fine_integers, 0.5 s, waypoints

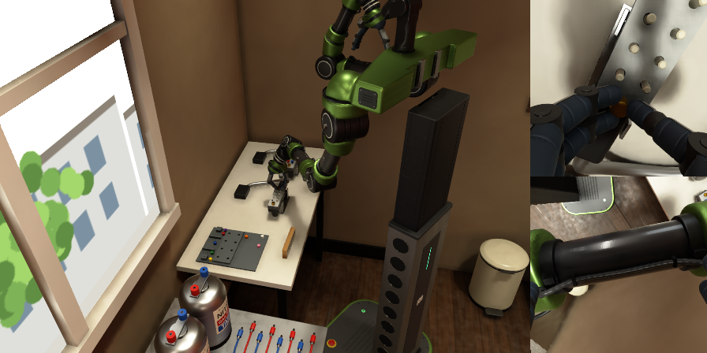R 276 -197 1626, 0 0 -100, 100 0 0, 126, tips 0 -75 146, 12 74 147, -12 74 147. L 579 24 954, -3 -3 -100, 64 77 -4, 3, tips 0 14 145, 12 -6 146, -12 -6 146. Base. Camera -663 1274 2261, 60 -56 -58, -71 -70 -5
27594,-19682,162591,-22193,-22188,43,12610,0,-7484,14559,1152,7362,14675,-1152,7362,14675,57947,2412,95376,-10586,-29364,544,326,0,1423,14513,1152,-585,14575,-1151,-640,14595,0,0,0

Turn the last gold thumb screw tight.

27537,-19732,162588,-22206,-22192,31,12610,0,-7483,14560,1152,7360,14675,-1152,7360,14675,57960,2478,95766,-11243,-29205,464,1099,0,1864,14533,1152,-1038,14559,-1151,-1109,14594,12,6,2
